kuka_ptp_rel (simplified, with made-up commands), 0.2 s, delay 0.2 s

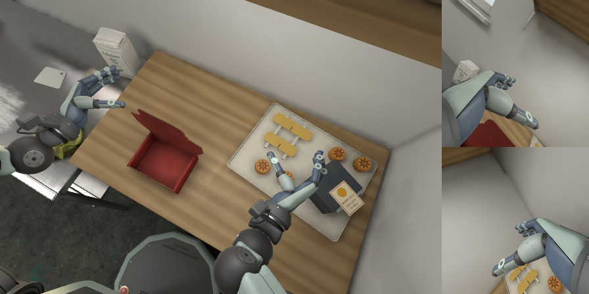R joints 157 42 38 135 70 52 96, 535 -280 1073, 94 33 -12, 33 -94 -1, 81, tips 13 -10 103, 18 89 104, 3 90 105, -11 90 102. L joints 135 52 75 128 49 41 58, 542 117 1123, 64 -76 -7, -76 -65 9, 81, tips 13 10 103, 18 -89 104, 3 -89 105, -11 -90 102. Torso joints 589. Base. Camera 351 -194 1522, 32 14 -94, 33 -94 -2

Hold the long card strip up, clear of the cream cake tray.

R: PTP_REL {A1 0.05, A2 -0.03, A3 0.01, A4 0.06, A5 0.08, A6 -0.02, A7 0.10}
L: PTP_REL {A1 0.04, A2 0.03, A3 0.01, A4 0.05, A5 0.05, A6 0.00, A7 0.05}
SET_base({forward 0.3, left -2.2, turn_left 1.86})
